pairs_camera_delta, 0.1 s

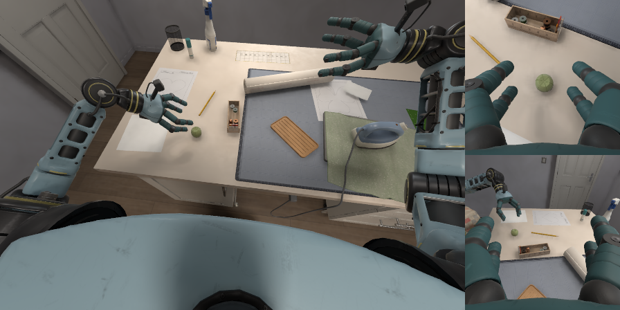R 232 -260 373, -95 -19 27, 27 -90 34, 112, tips 19 -66 131, 19 66 131, -19 66 131, -19 -66 131. L -169 -134 533, 68 7 73, 34 85 -40, 69, tips 19 43 131, 19 -42 132, -19 -42 132, -19 42 132. Camera 534, 0 -46 -89

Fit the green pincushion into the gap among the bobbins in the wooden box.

R: position x=+0 y=+0 z=+0 rotation rx=+0.1 ry=+0.0 rz=+0.0 | L: position x=+5 y=+10 z=+25 rotation rx=-2.1 ry=+0.7 rz=+1.3 grip=+3 thumb thumb_x=+0 thumb_y=+0 thumb_z=+0 index index_x=+0 index_y=-2 index_z=+0 middle middle_x=+0 middle_y=-2 middle_z=+0 ring ring_x=+0 ring_y=+2 ring_z=+0
